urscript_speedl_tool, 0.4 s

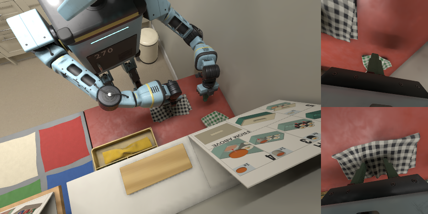R 94 918 339, 0 100 0, 94 -1 33, 50. L 307 877 359, 12 94 -33, 94 0 35, 0. Base. Camera 964, 4 94 33, 100 -4 0

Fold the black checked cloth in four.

speedl(in_tool([-0.077, -0.075, -0.011, 0.00, 0.00, -0.20]), a=5) # right
rq_move(153) # right
speedl(in_tool([-0.014, -0.120, 0.054, 0.06, 0.32, 0.19]), a=5) # left
rq_move(185) # left
set_base([0.000, 0.000, 0.000])
